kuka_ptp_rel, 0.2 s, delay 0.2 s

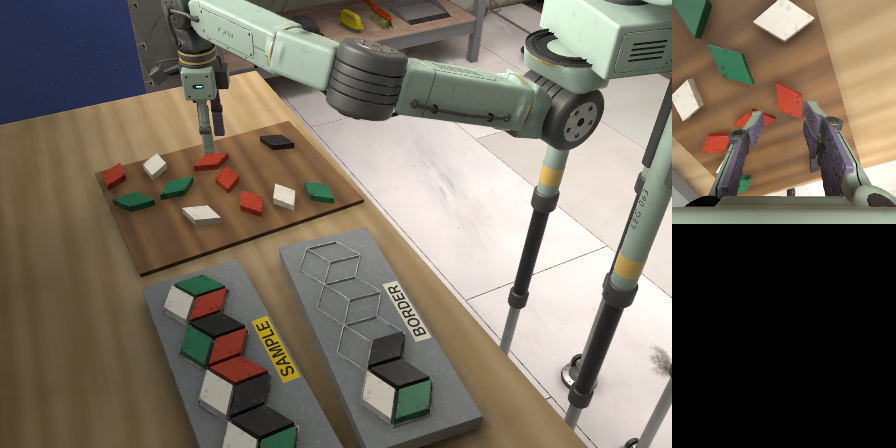R joints -16 110 95 75 70 91 -48, 776 -229 79, -1 1 -100, -18 -98 0, 50. Torso joints 571. Camera 785 835 712, -17 -76 -63, -97 23 0

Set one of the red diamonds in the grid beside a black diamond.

PTP_REL {A1 0.26, A2 -0.25, A3 0.30, A4 -0.06, A5 0.16, A6 -0.28, A7 -0.74}
